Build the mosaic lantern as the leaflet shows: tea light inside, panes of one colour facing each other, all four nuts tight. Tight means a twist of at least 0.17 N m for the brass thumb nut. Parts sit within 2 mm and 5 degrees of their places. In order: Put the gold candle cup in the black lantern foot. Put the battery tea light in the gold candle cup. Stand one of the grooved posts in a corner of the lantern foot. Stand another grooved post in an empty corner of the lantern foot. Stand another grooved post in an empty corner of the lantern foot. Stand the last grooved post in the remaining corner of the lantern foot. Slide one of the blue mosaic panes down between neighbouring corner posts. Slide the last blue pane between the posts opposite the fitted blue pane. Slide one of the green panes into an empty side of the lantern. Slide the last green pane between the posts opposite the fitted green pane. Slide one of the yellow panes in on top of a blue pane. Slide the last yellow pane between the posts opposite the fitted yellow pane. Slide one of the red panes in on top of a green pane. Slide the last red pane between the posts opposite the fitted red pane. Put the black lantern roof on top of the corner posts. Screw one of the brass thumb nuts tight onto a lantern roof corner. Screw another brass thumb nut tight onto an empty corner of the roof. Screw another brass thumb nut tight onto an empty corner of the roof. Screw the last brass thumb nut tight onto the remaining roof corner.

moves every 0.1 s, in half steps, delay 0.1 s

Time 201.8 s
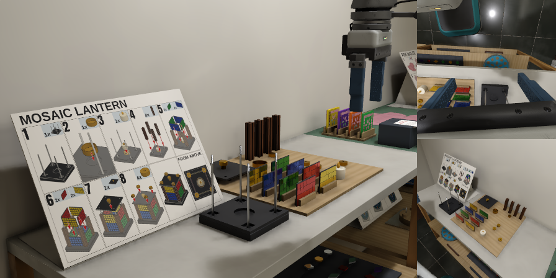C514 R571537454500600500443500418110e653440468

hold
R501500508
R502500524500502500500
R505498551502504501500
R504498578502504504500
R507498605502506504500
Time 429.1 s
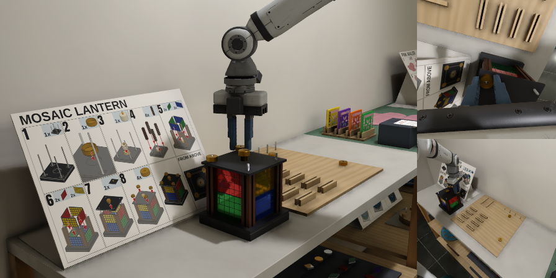C514 R518569500500600499581499442024e598468484

R502500501500616500500
R502500501500616500500
R502500501500616500500
R502500501500616500500
R502500501501616498500
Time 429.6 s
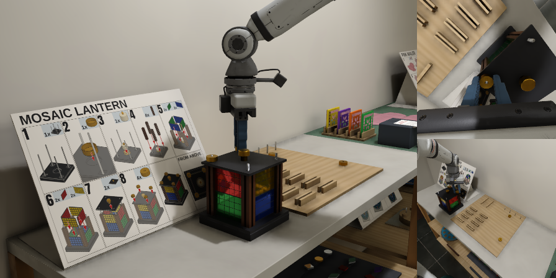C514 R517569501500600499490499400024e598468484

R502500501501616498500
R502500501500616500500
R502500501500616500500
R503500500500616500500
R503500500500618500500
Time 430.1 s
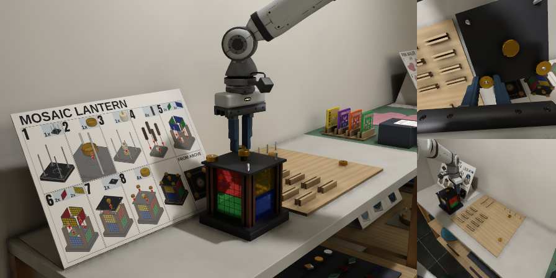C514 R518569501500600499409500459024e598468484

R503500500500618500500
R500500500500616500500
R500498500500616500500
R500498500500616500500
R500498500500616500500
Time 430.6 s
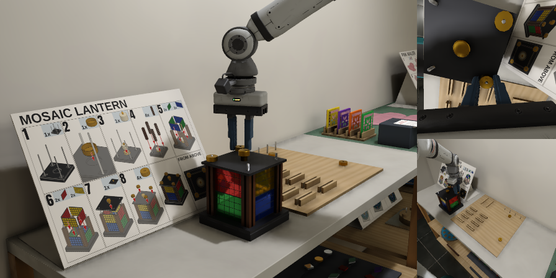C514 R518569501500600500413500550024e598468484

R500498500500616500500
R500498500500616500500
R500498500500608500515
R500498500500570500509
hold
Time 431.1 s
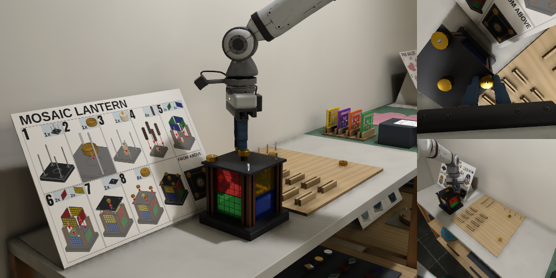C514 R518569501500600500497500600028e598468484

R500500500500504500500
R500500500500492500500
R500500500500454500500
R502500501500410500500
R503500500500388500500
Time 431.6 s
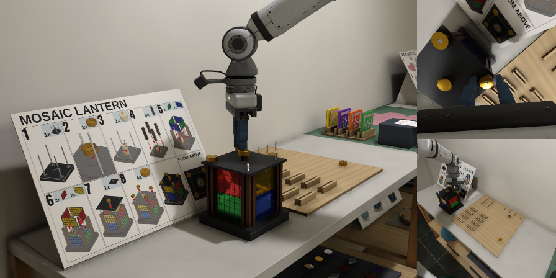C514 R518569501500600500468500595033e598468484

R501500498500384500500
R500500500500384500500
R500500500500384500500
R500500500500384500500
R500498500500384500500
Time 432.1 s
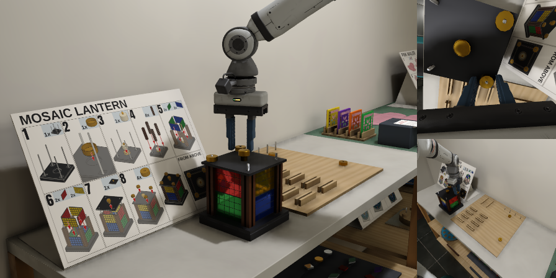C514 R518569501500600500405500530033e598468484

R500498500500384500500
R500500500500384500500
R500500500500384500500
R500500500500384500500
R500498500500384500500
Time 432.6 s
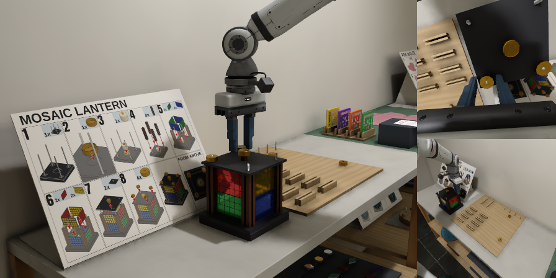C514 R518569501500600499434500425033e598468484

R500500500500384500500
R500500500500384500500
R501500498500384500500
R503498500500384500500
R502498501502392501500
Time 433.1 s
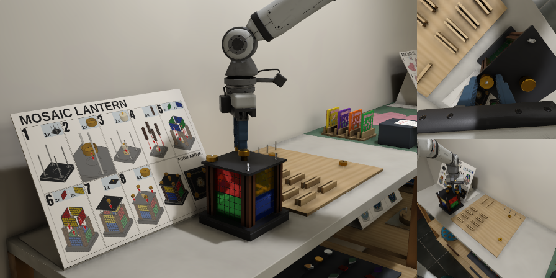C514 R518569501500600499532499405033e598468484

R500500500502430501500
hold
hold
R500500500500500500480
hold
hold
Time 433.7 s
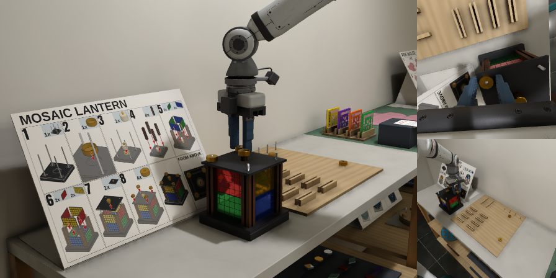C514 R518569501500600500560500420032e598468484

hold
hold
hold
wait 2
R500498500500542500500
R500498500500584500500
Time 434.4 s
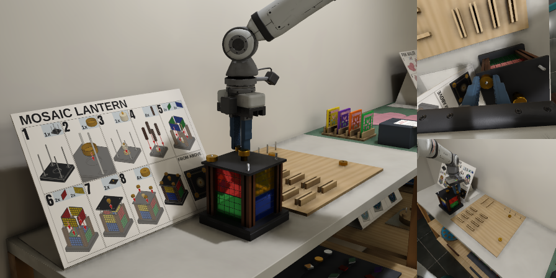C514 R518569501500600500551500414022e598468484

R500498500500604500500
R500498500500604500500
R500498500500604500500
R500498500500606500500
R500498500500606500500
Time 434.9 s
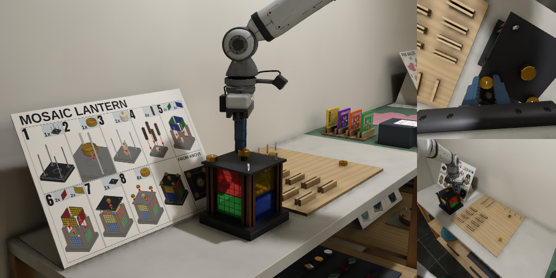C514 R518569501500600500460500408022e598468484

R502498501500604500500
R502498501500604500500
R502498501500606500500
R502498501500606500500
R502498501500604500500
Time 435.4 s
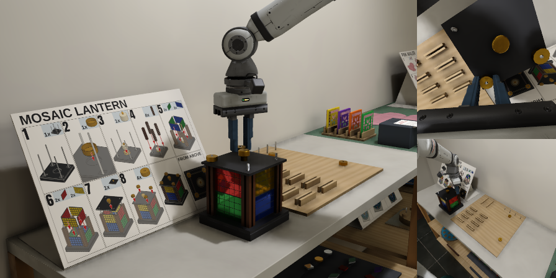C514 R518569501500600500405500469022e598468484

R502498501500598500500
R502498501500592500500
R502498501500586500500
R500498500500582500500
R500498500500578500500
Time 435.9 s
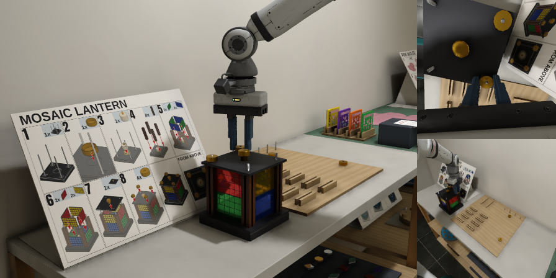C514 R518569501500600500412501548024e598468484

R500498500500568500500
R500498500500542500500
hold
hold
hold
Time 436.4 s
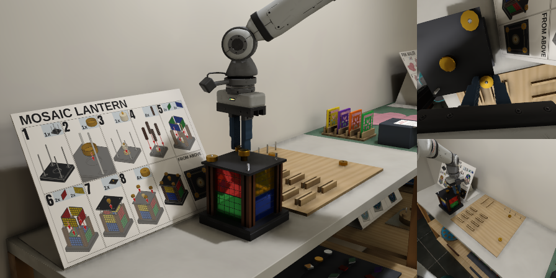C514 R518569501501600499438501578023e598468484

R500498500500518500500
R500498500500532500500
R500498500502526501500
hold
hold
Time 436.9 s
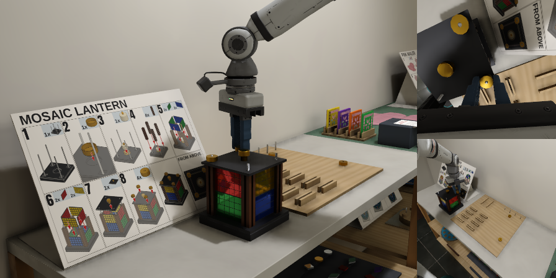C514 R518569501501600500451500587022e598468484

hold
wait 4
R500498500500518500500
R500498500500532500500
R500498500500526500500
hold
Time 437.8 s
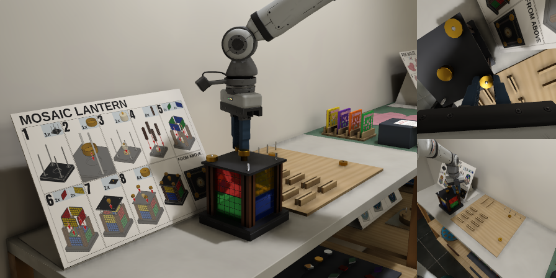C514 R518569501501600500463500593023e598468484

R500498500500506500500
hold
hold
R500498500500502500515
hold
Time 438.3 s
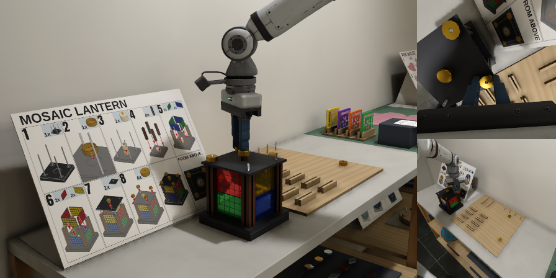C514 R518569501501600500464501593024e598468484

hold
hold
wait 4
R503500500
hold
R500500500
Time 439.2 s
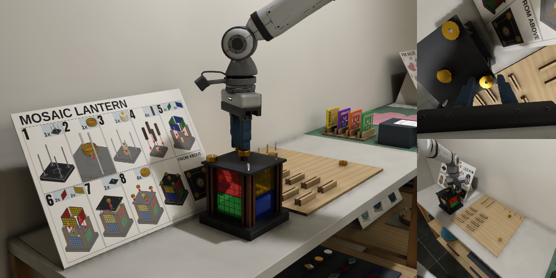C514 R518569501501600500465501594038e598468484

hold
R500500500
hold
R500488500
R500476500
R495462494
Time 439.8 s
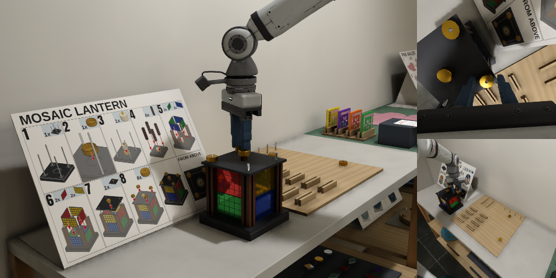C514 R518567501501600500465501594038e599467484

R488458486500496500500
R474466471500490500500
R461480459500486500500
R451504446500484500500
R445524439500482500500
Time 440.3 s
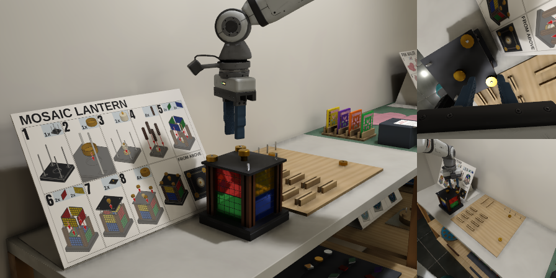C514 R511559494501600500458500591038e595470480

R451536446499484502500
R463536460499486502500
R480530477
R491522488500496500500
R498512496
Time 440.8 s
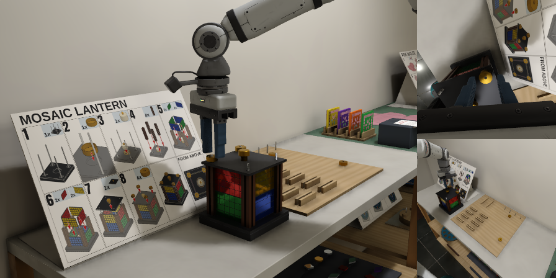C514 R502568483501600500448501585038e588478476

hold
R500500500
hold
R500500500500500500475
hold
hold
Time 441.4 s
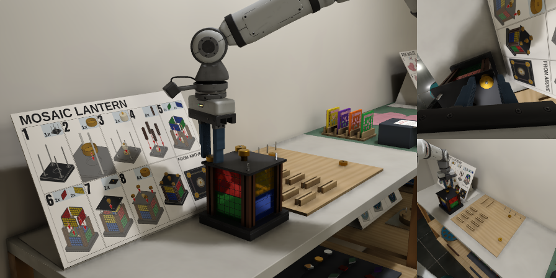C514 R501569483501600500448501585038e588478476

hold
hold
hold
R500498500500504500500
R500498500500520500500
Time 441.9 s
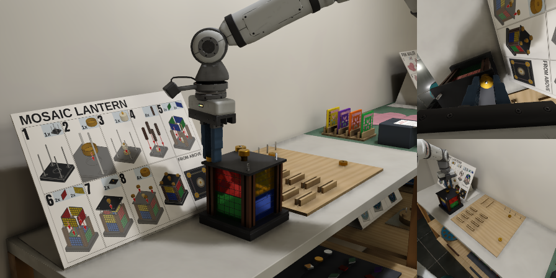C514 R501569483501600500448501585022e588478476

R500498500500534500500
R500498500500528500500
R500498500500514500500
hold
hold
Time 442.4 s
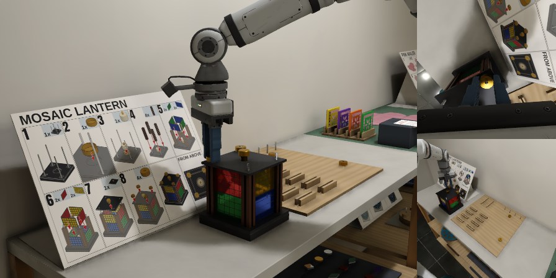C514 R501569483501600500462501592023e587478476

hold
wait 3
R500498500500502500515
hold
hold
hold
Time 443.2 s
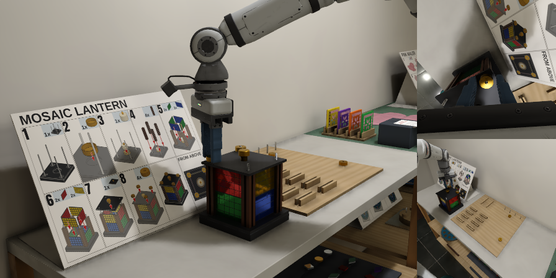C514 R501568483501600500463501593038e587478476

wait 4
R503500500
hold
hold
hold
R500490500
R500476500
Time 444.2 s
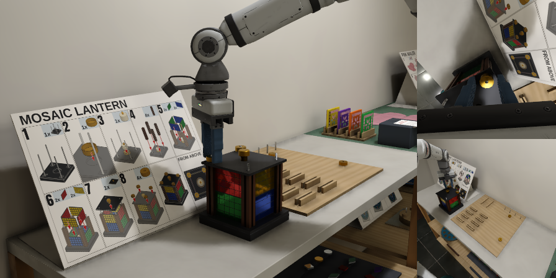C514 R501568483501600500463501593038e588478476

R502460507500496500500
R505452516500490500500
R514456538500474500500
R526470559500458500500
R537492585500440500500
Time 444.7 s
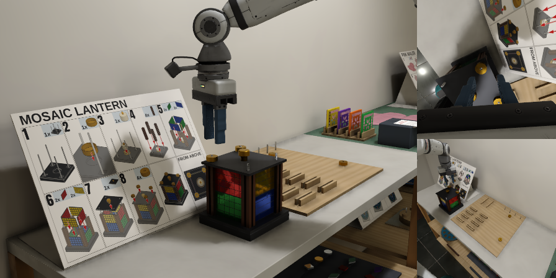C514 R504558490501600500447501585038e592473479

R542510604500428500500
R547522615500420500500
R548526616501418498500
R550526617501416498500
R547524617502416501500
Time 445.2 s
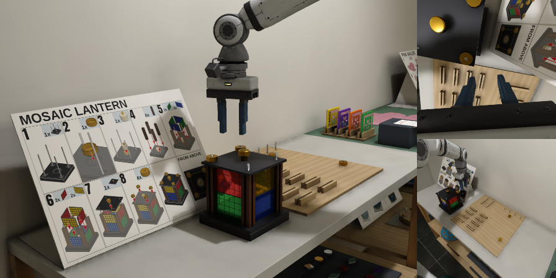C514 R515563516501600500407501538038e597470489

R549526619500416500500
R550526617501416498500
R548526616501416498500
R548526616502416501500
R550526617500416500500
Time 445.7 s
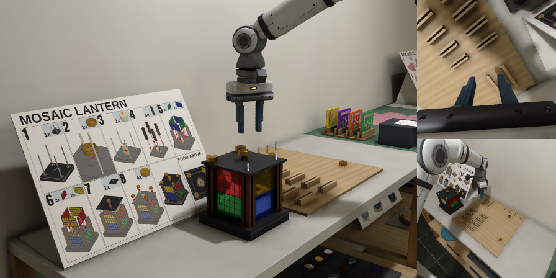C514 R529570549500600500410500457038e602473507

R550526617501416498500
R547526617501416498500
R548526616503416500500
R548528616500418500500
R546528612500420500500
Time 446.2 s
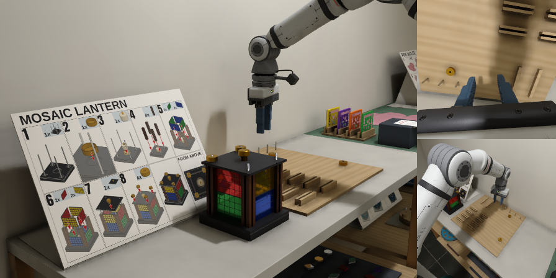C514 R542577580500600500464500407038e605481524

R542538598500430500500
R533544579503442500500
R523550552503460500500
R512550531503476500500
R506542512500490500500
